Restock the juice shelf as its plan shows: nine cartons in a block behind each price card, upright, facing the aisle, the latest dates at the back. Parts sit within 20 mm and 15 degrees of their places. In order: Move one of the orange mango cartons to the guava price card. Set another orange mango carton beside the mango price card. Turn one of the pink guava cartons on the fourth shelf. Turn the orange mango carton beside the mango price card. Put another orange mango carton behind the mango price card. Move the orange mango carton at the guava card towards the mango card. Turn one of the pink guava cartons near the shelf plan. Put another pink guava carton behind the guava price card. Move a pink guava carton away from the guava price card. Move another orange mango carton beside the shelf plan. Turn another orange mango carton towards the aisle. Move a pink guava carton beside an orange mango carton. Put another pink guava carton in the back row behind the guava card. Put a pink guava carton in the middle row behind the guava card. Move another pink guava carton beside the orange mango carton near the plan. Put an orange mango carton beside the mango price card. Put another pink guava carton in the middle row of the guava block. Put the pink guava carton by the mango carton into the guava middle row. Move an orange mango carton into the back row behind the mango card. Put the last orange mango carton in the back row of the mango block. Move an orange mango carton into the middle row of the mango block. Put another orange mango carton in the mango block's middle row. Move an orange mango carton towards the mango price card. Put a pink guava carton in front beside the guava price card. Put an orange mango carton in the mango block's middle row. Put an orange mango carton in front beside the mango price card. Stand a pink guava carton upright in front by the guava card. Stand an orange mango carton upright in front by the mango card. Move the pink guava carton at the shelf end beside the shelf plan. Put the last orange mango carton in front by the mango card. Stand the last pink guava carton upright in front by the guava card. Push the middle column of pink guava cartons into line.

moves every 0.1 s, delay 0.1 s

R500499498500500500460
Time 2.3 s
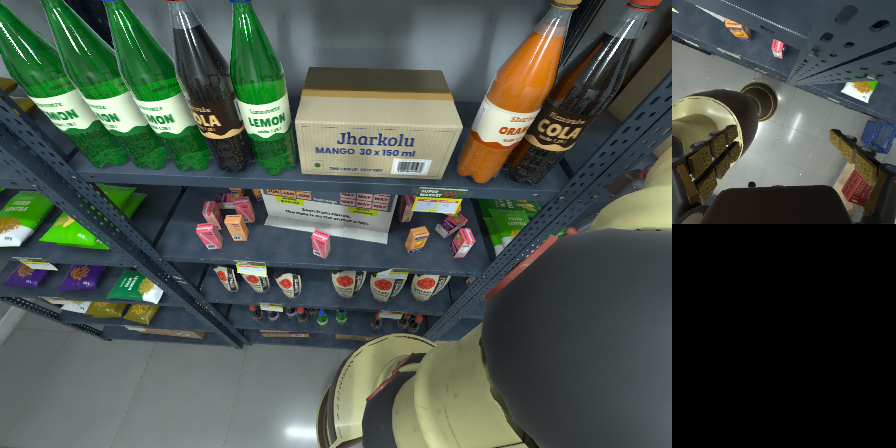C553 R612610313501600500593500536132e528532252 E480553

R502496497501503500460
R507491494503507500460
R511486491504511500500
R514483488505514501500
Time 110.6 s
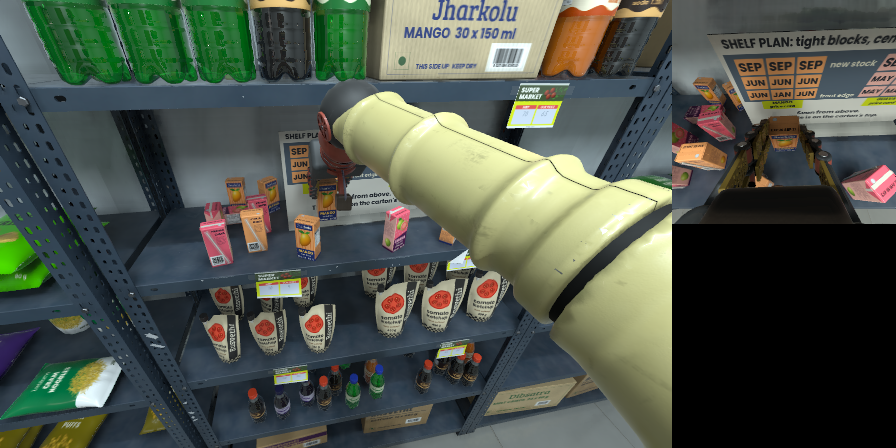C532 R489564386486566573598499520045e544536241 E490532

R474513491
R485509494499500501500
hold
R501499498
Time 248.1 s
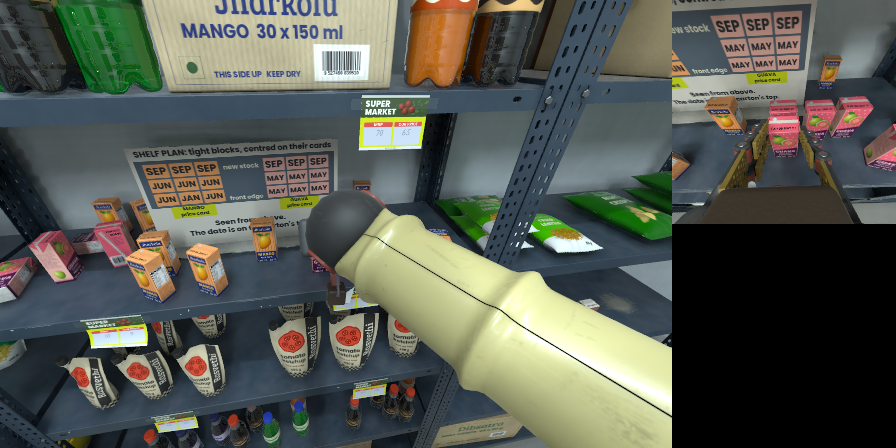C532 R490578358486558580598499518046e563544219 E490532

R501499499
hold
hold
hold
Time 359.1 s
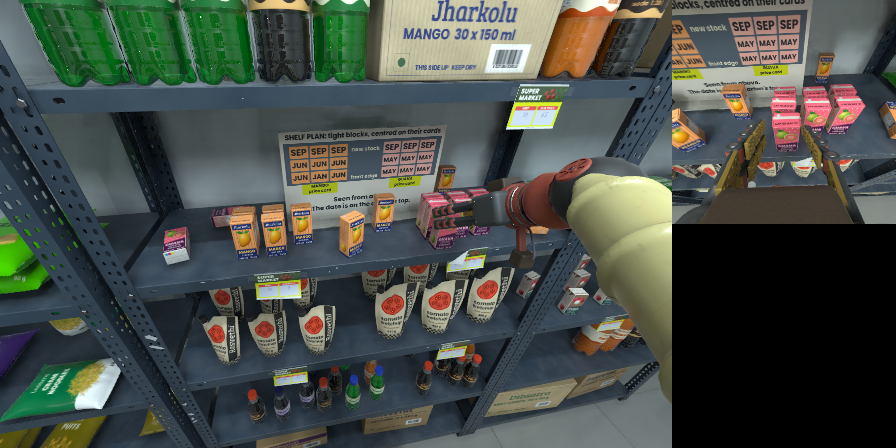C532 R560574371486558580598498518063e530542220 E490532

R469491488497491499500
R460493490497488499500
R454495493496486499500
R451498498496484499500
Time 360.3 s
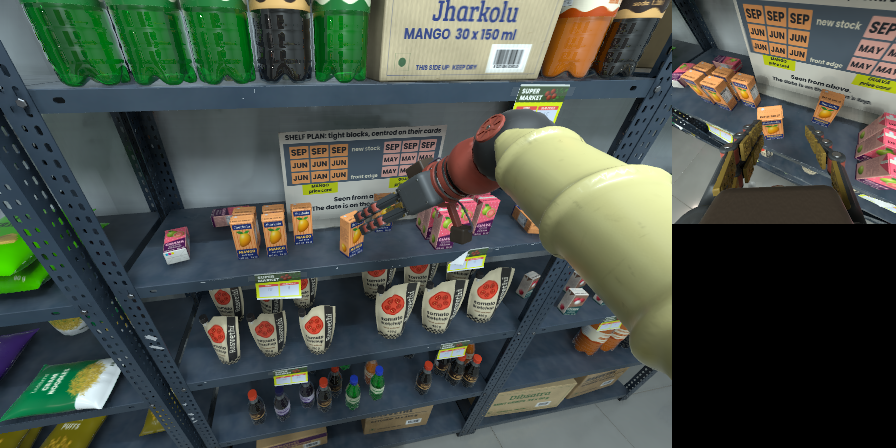C532 R519571367459568560582498557068e539540222 E490532

hold
hold
hold
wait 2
R490500499499497500500
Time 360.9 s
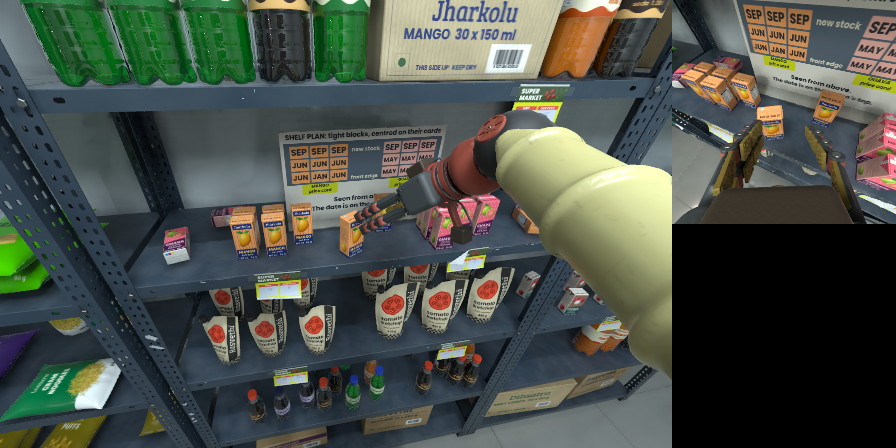C532 R519571367459568560582499557068e539540222 E490532

R480502500498494500500
R479507506498494499500
R484510510499496500500
R489511509
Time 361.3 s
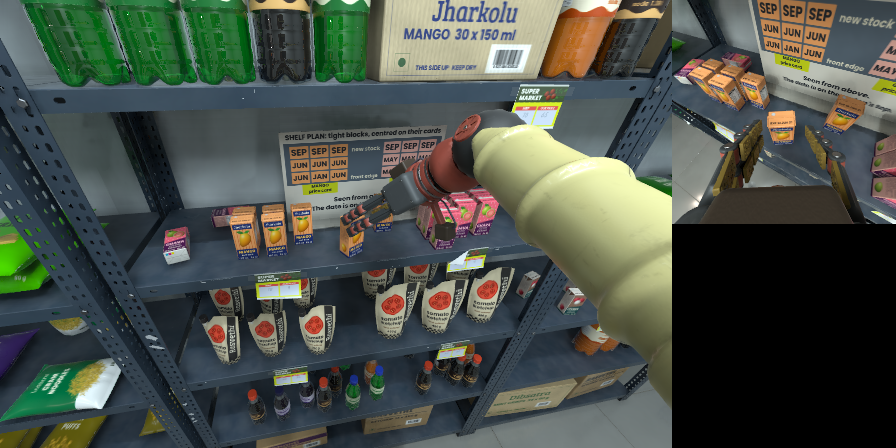C532 R511574369456570556578499563068e541539226 E490532

R493509506
R498504502
hold
R502498499500500500500
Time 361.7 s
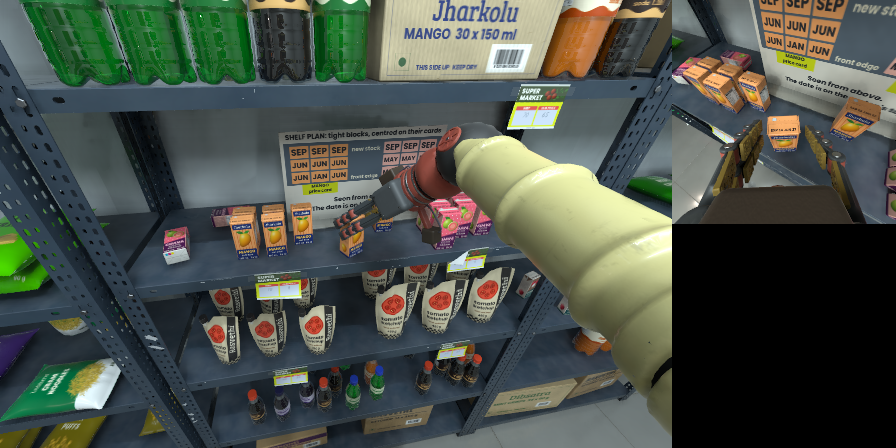C532 R509578372455570555577500564068e542539229 E490532

R501498499500500500460
R501498499500500500460
R501499499500500500460
hold
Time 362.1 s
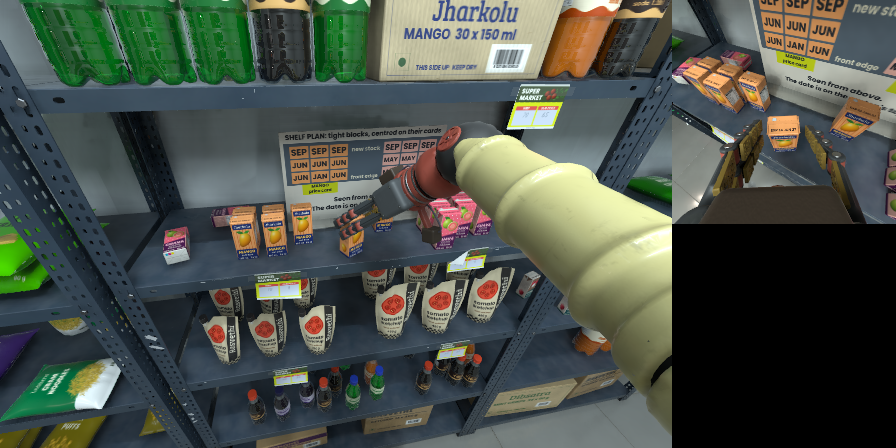C532 R509578372455570555577500564068e542539229 E490532

R501499499500500500460
R501498499500500500460
R501498499500500500460
R502498499500500500490
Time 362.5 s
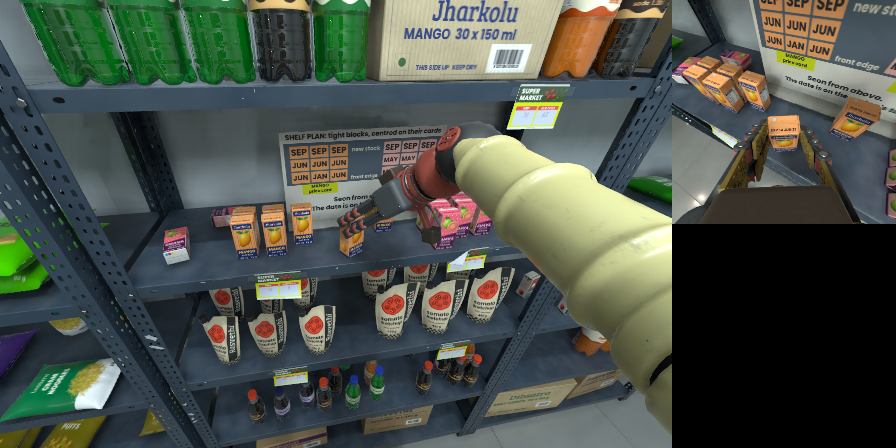C532 R508578372455570555577500564046e542539229 E490532

R502498499501500500490
R501498499501500500490
R501497499
R500490499
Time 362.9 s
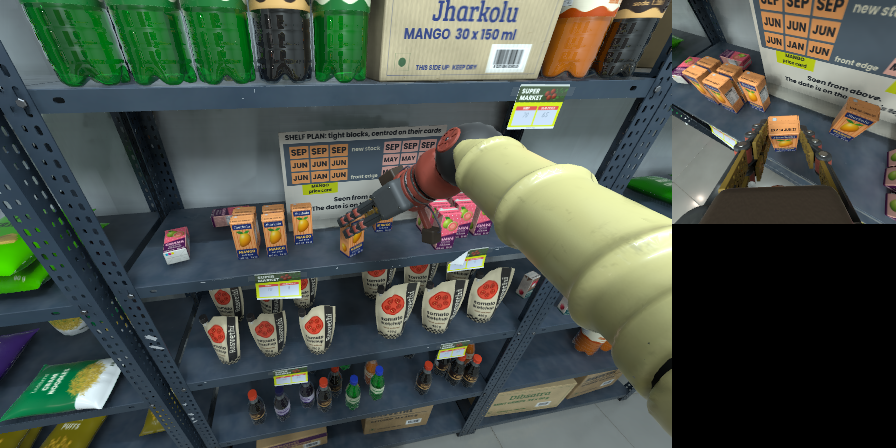C532 R508578372455570555577499564045e542539229 E490532

R499484499500502500500
R495486498499504500500
R492492497500505500500
R494496498
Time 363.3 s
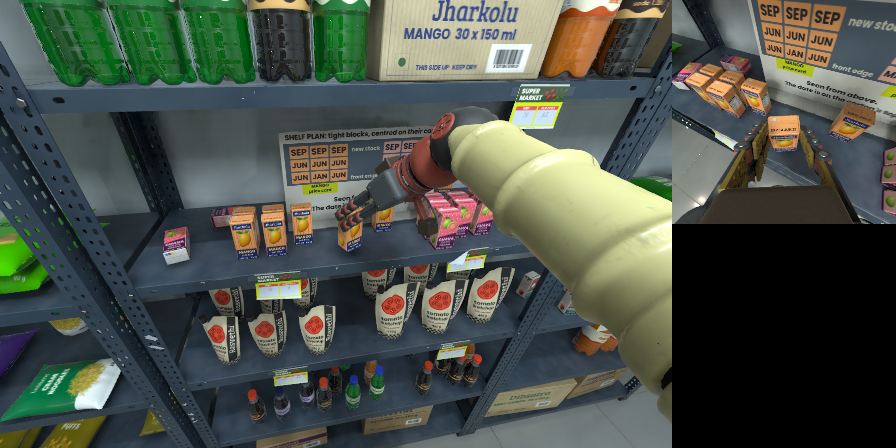C532 R507573371458571556580500560045e542538229 E490532

hold
R502498499500500501500
hold
hold
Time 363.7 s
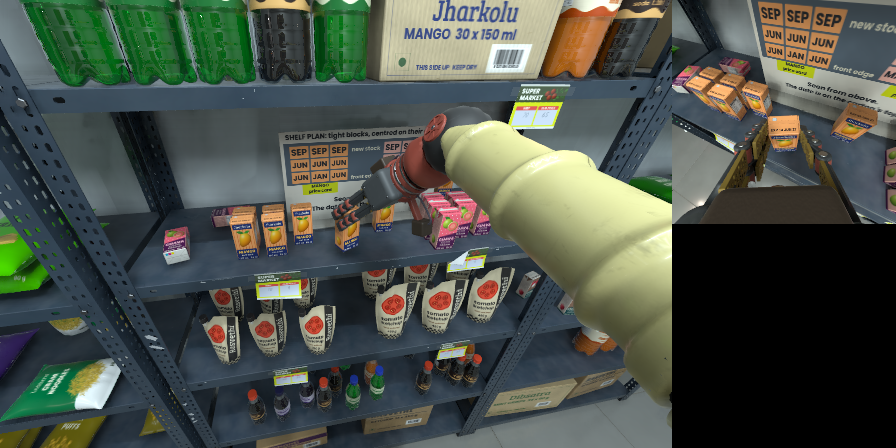C532 R505573371458570558581500559045e543539228 E490532

R501498499
R500498499500501500500
R494498500500504500500
R487498500500507500500
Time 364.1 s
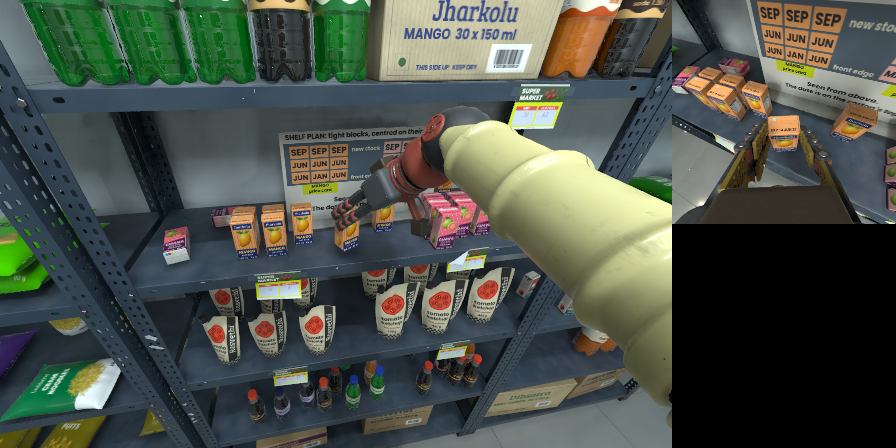C532 R505573371459571558582500558045e543539228 E490532

R481499498500510500500
R478499497500512500500
R477499497500513501500
R478499498500512501500
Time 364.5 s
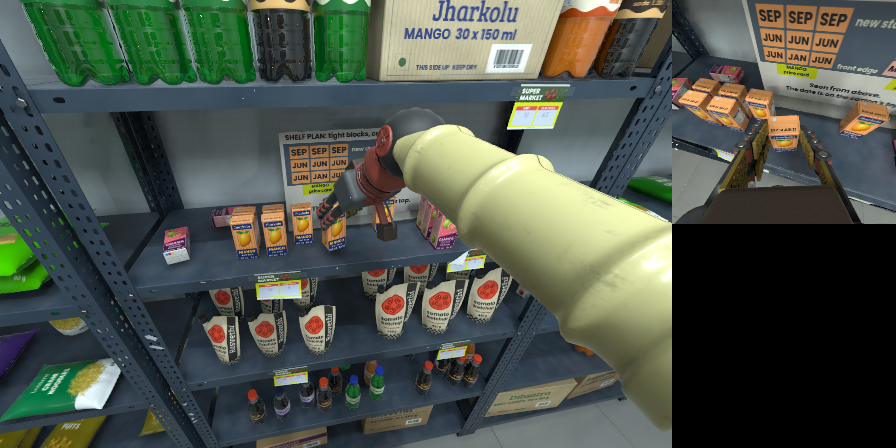C532 R496573371470571564590499543045e547539228 E490532

R479499498500512501500
R480500498500511501500
R483500497501508501500
R489499497501506501500
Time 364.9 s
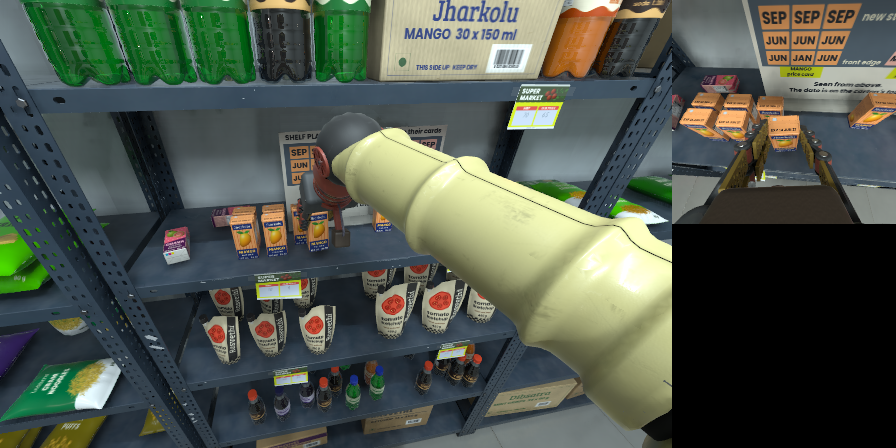C532 R486574371481571568596500527045e549538232 E490532

R496497497
R500497498500501501500
hold
hold
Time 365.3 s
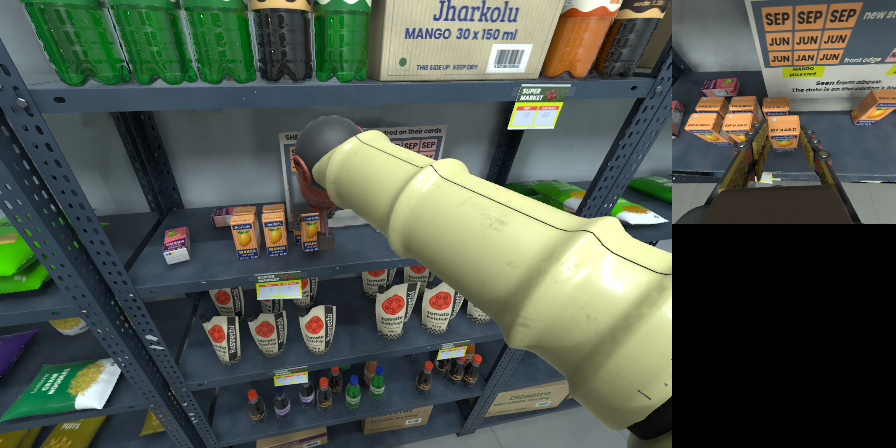C532 R484574370483570570597500523045e550538234 E490532

hold
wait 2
R495501501500503500500
R489504503501505499500
R488508506501504499500
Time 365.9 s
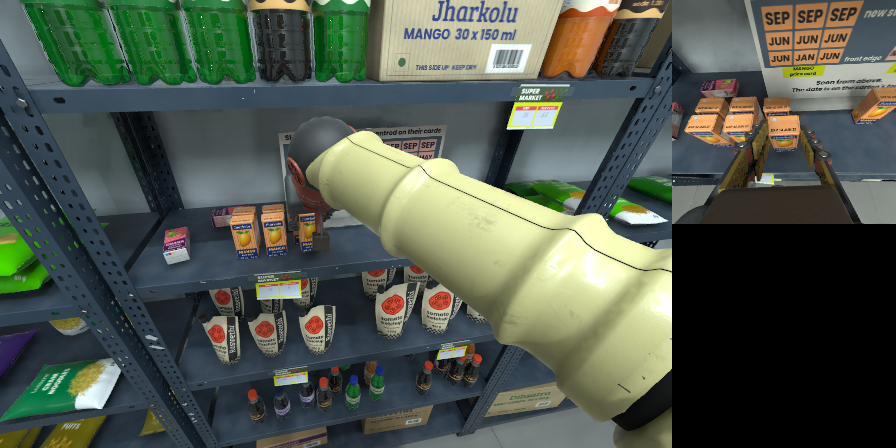C532 R482575371486570570598500520045e549538235 E490532

R492509506500501500510
R498505503500500501505
hold
hold
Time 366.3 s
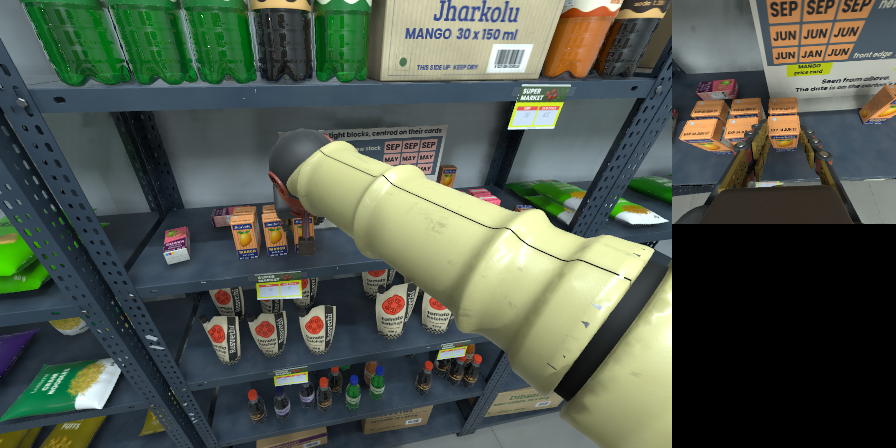C532 R479578373488570571598500518048e547538239 E490532

hold
hold
R501499499
hold
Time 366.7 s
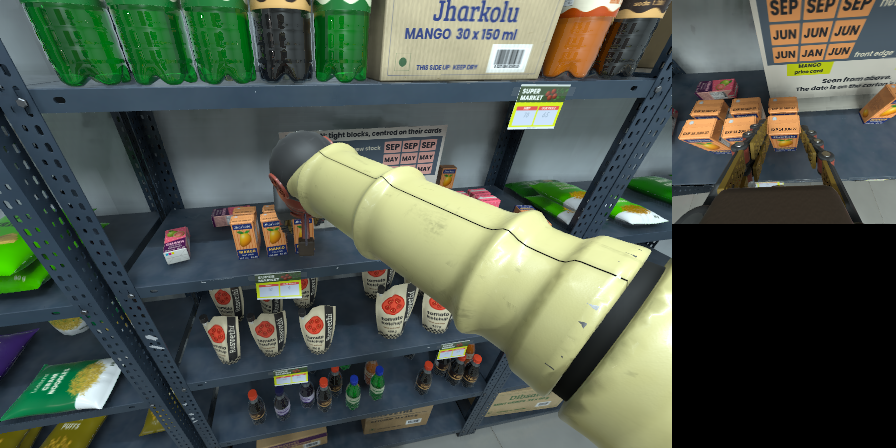C532 R479578373487570571598500518050e547538239 E490532

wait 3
R502495496
R502491492
R503487488
R505486487500500500518
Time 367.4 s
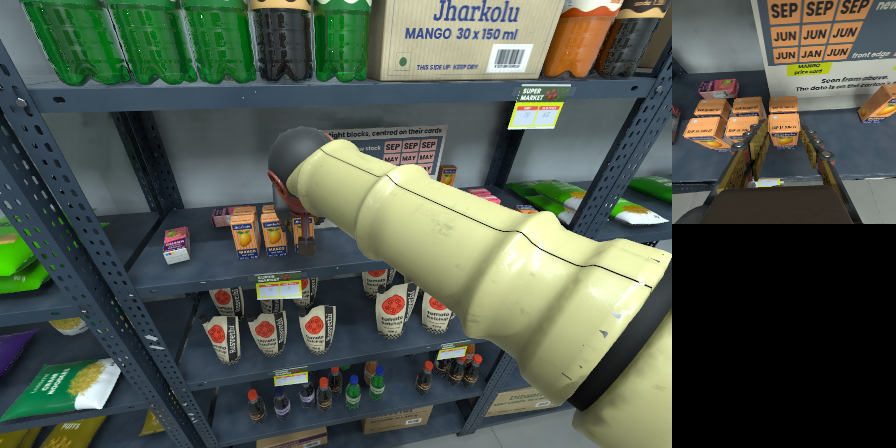C532 R479576371488570571598500518050e548538238 E490532

R510487490
R517489494501500501500
R527492499
R535494502502500501500
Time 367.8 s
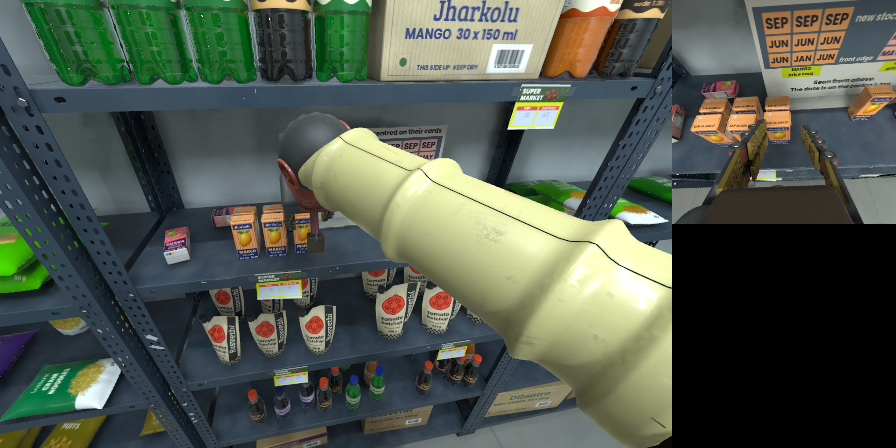C532 R484572368487569571598500518058e551538234 E490532

R541495507503500501500
R545496511503501500500
R546499518504502500500
R544501523504502500500
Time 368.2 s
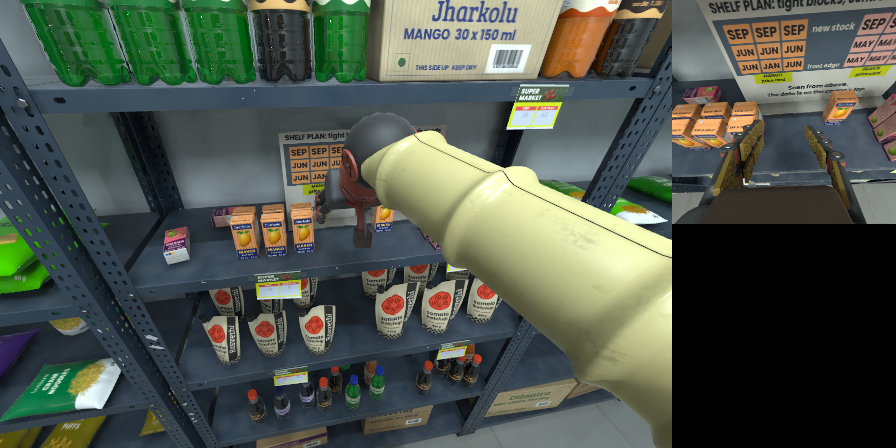C532 R502570372486566574598501518068e551539226 E490532

R541503525504502500500
R538502524504502500500
R531501518503502500500
R523500512
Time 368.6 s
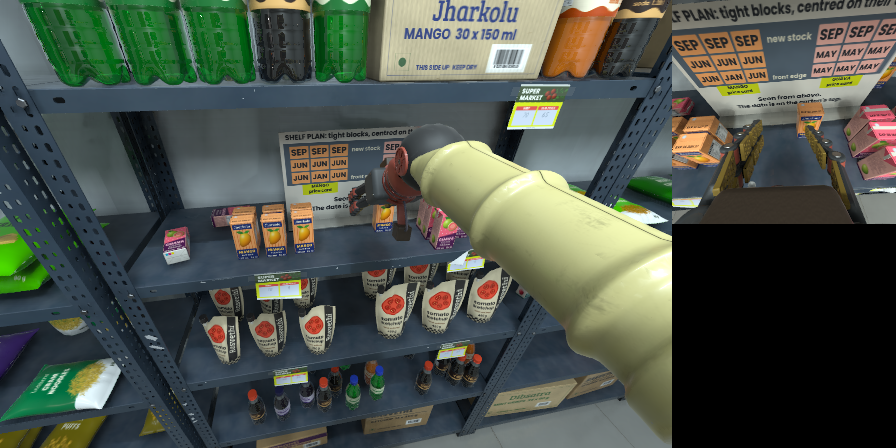C532 R518572383487562577599501516068e545539226 E490532

R513499506502501500500
hold
hold
hold
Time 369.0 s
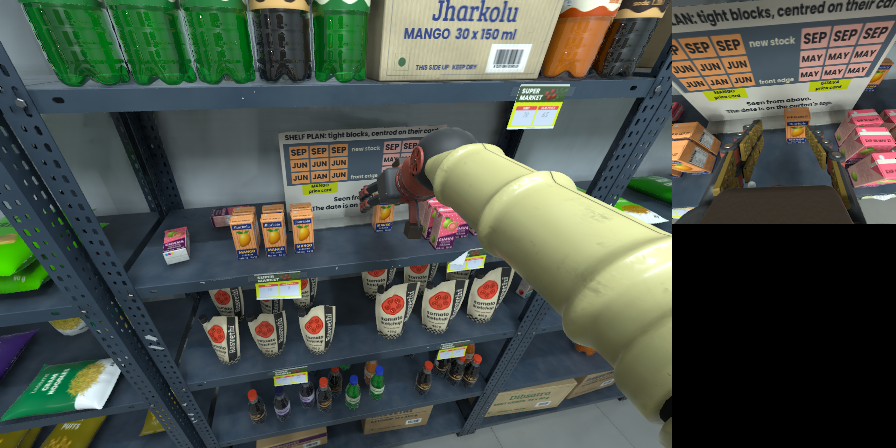C532 R523572385488561579599501515068e543539227 E490532

hold
hold
R510500506501500499500
R517501512
R514506517
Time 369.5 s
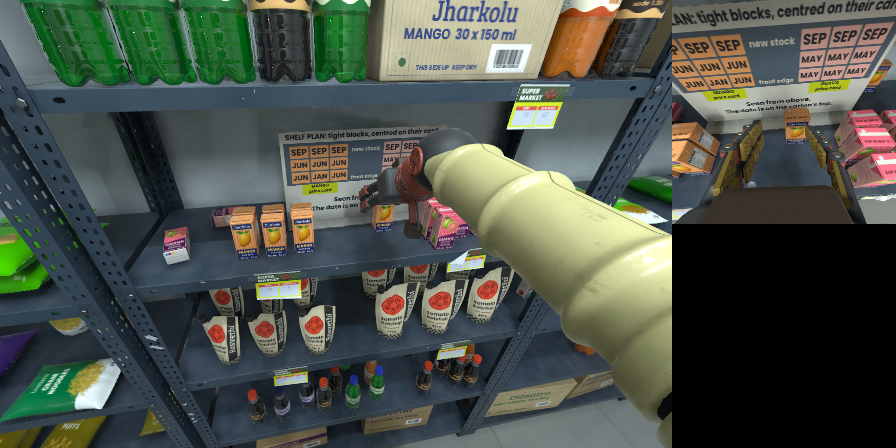C532 R524572387488560579599500515068e543539228 E490532

R508510518
R503510515501500500500
R500506511
R500502504
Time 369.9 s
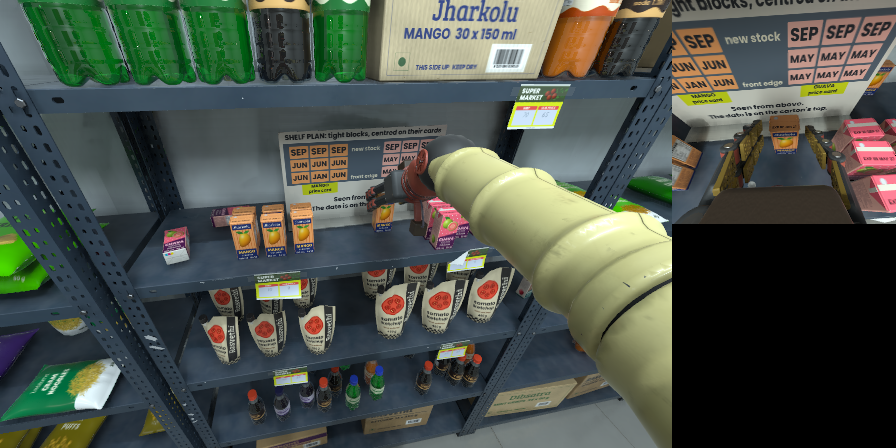C532 R528577394488560579599500515068e542538235 E490532

hold
hold
R501499499500500500460
R501499500500500500460
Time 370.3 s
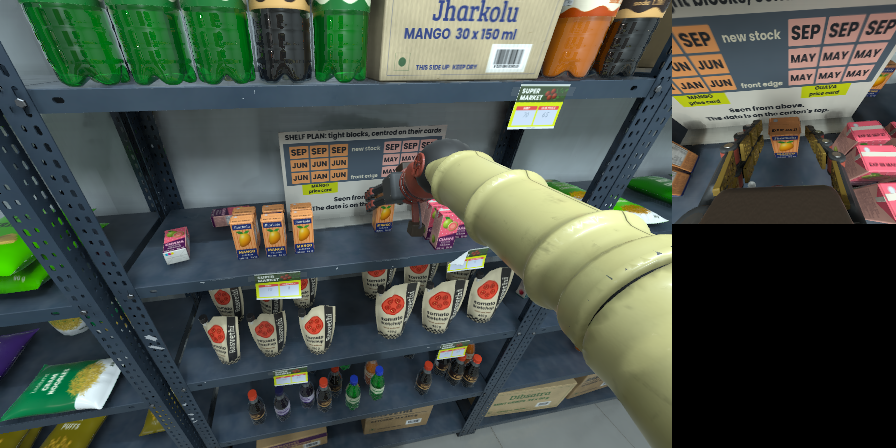C532 R527577395488560579599499515068e542538236 E490532

R501499500500500500460
hold
R502498498500500500460
R502498498500500500460
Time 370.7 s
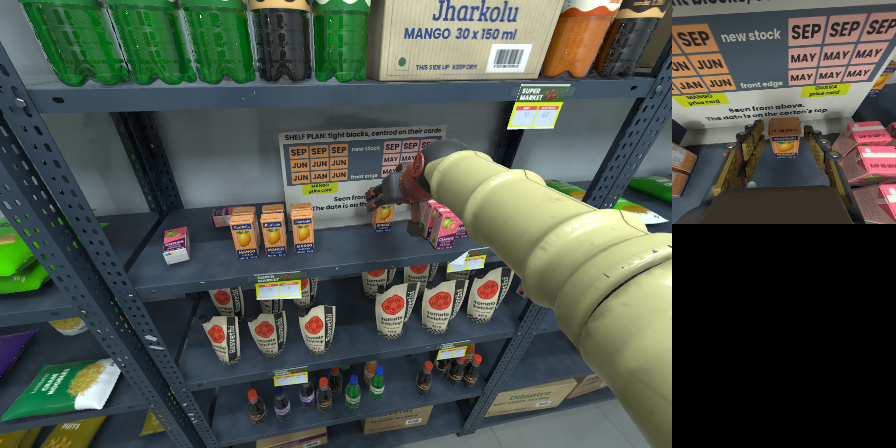C532 R527578396488560579599499515060e542538236 E490532

R501498499500500500460
R501499499500500500460
R501499499500500500490
R501499499500500500490
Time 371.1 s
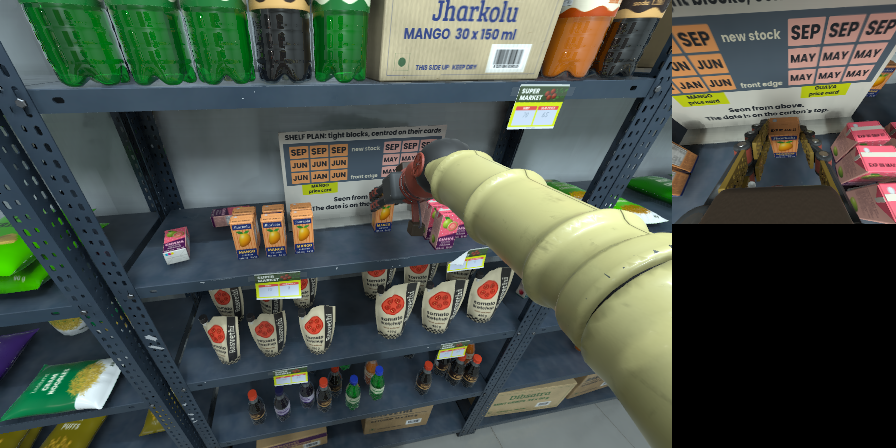C532 R527578396488560579599499515045e542538236 E490532

R501498499500500500490
R500491498
R499484497
R494483492
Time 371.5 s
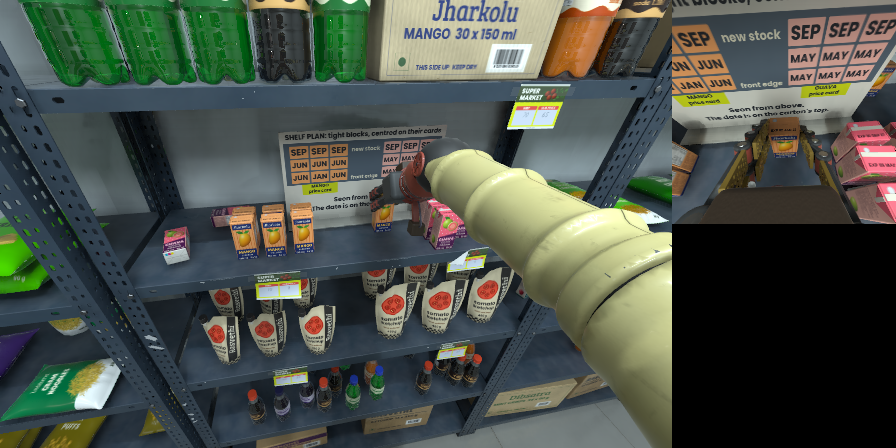C532 R527577395488560579599499515045e542538236 E490532

R491489488
R493493490
hold
hold
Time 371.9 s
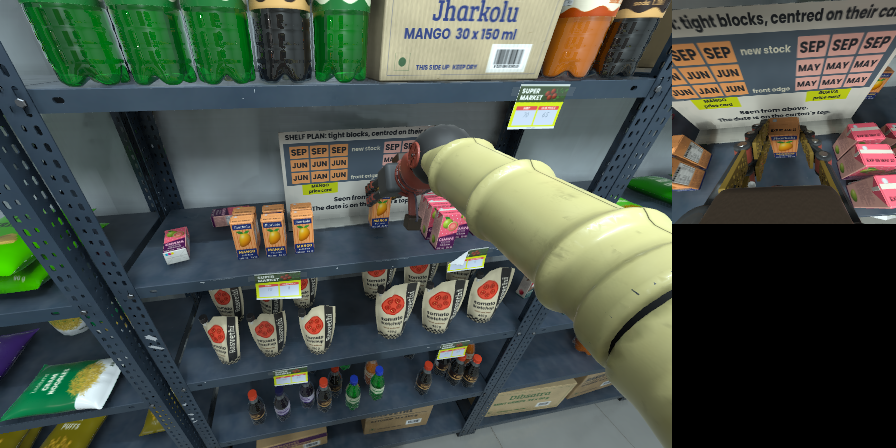C532 R524572392489560579599499515045e543538233 E490532

hold
hold
hold
hold
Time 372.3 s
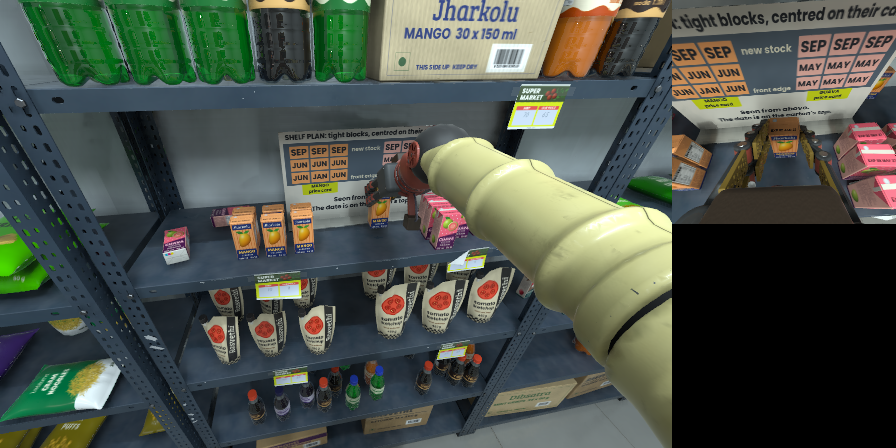C532 R524572392488560579599499515045e543538233 E490532

hold
R492498490
R482498480
R473497470500499500500
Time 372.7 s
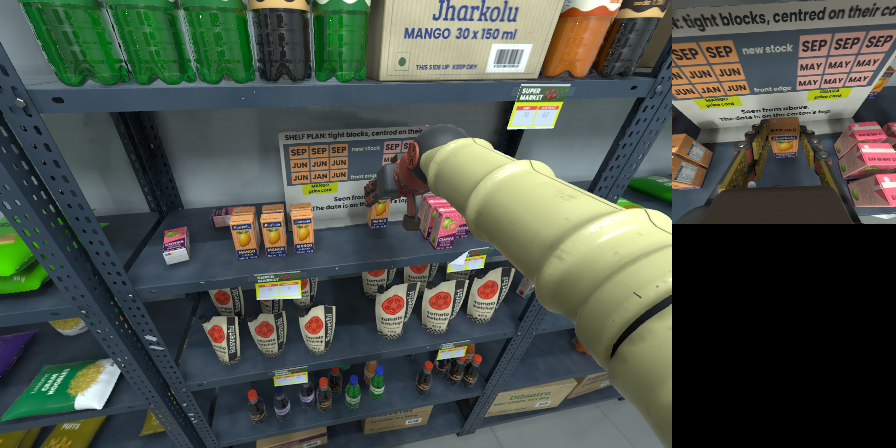C532 R523572391488560579599499515045e543538232 E490532

R468497464
R465498463499499500500
R464499463
R463500464499498501500
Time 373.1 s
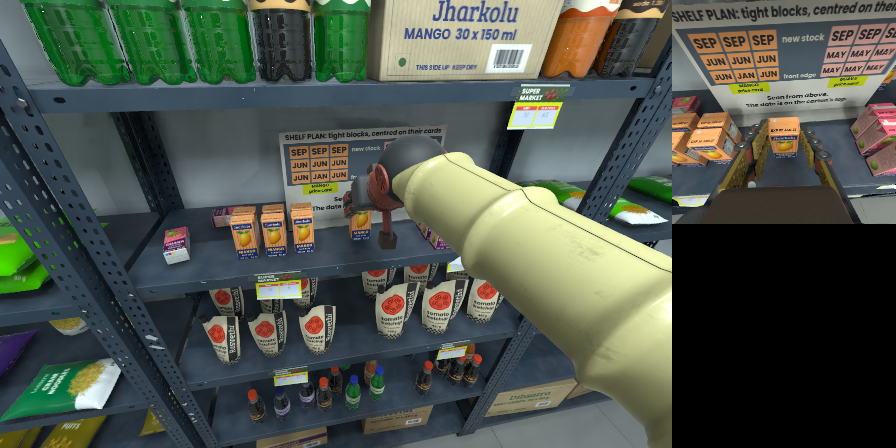C532 R509572377489560579599498516045e549540223 E490532

R462500466499498501500
R459500472
R456500478
R454500485500498501500
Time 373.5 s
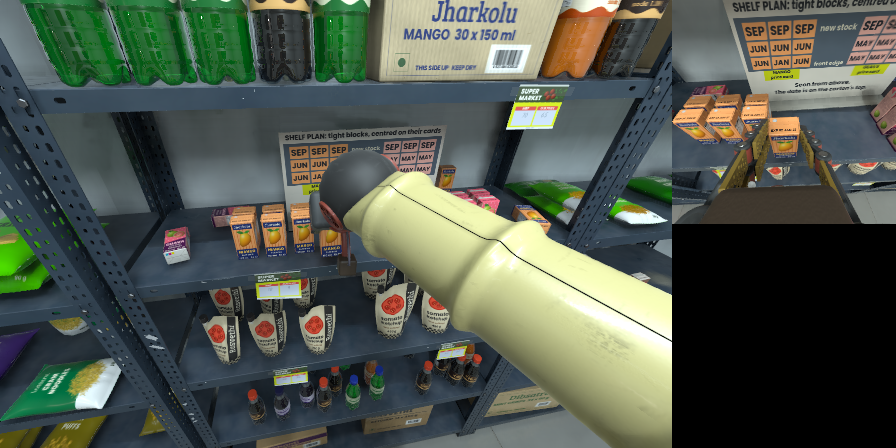C532 R492572363488560579599499516045e558542222 E490532

R455500490
R464501493501499501500
R474500495
R487499497
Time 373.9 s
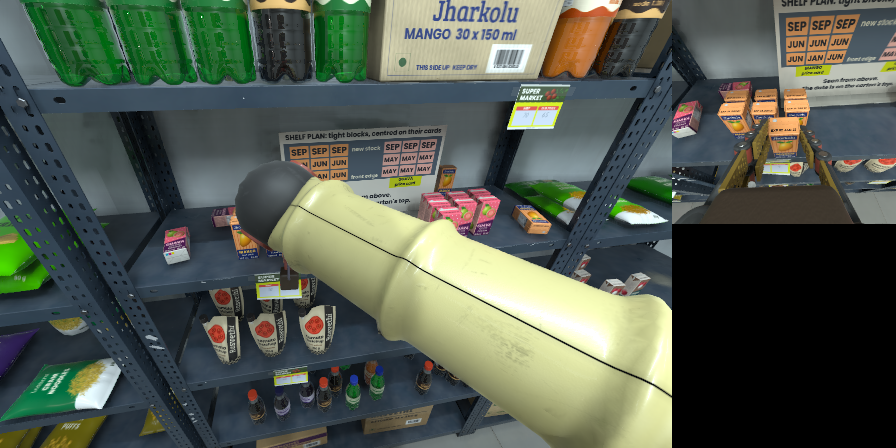C532 R473573358487560579598499517045e558540231 E490532

hold
hold
hold
hold
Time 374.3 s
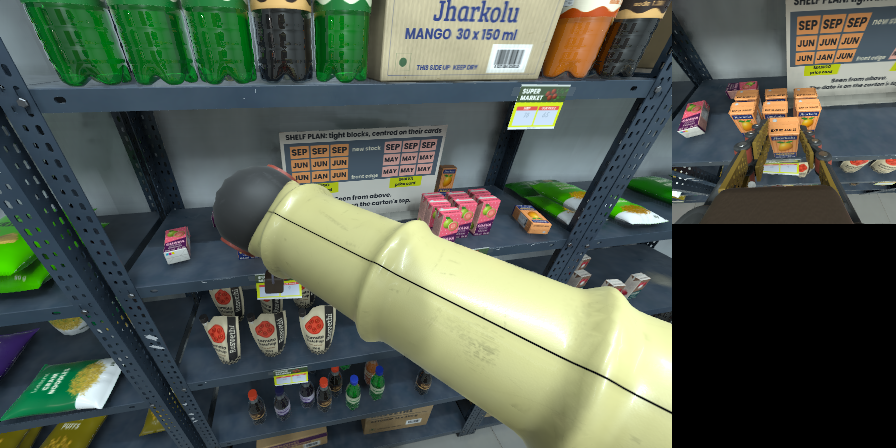C532 R469573357486559579598500518045e557540233 E490532

hold
hold
hold
R493501501501500500500
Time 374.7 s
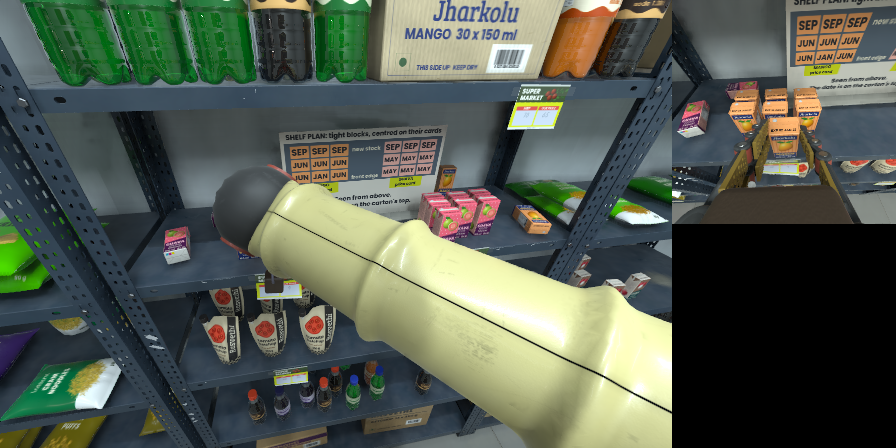C532 R469573358486559579598499518045e557540233 E490532

R485505504
R487509507501500500500
R495510507501500500513
R501505503
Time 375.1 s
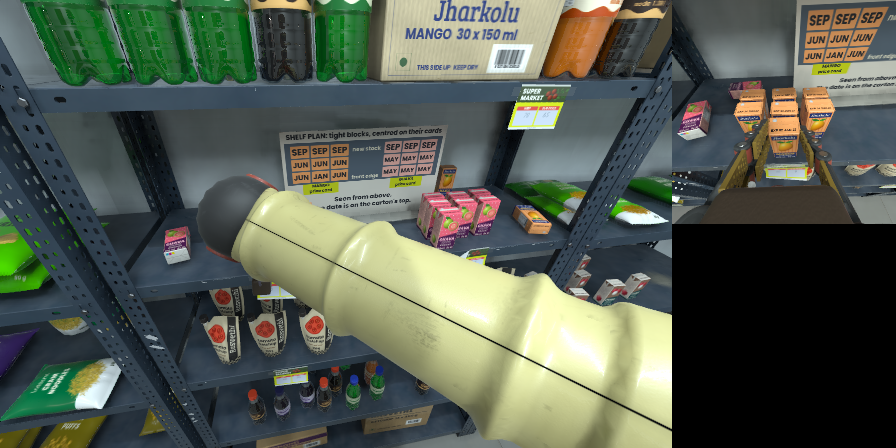C532 R464577360486559580598499518045e554539237 E490532

R503501499
hold
hold
hold
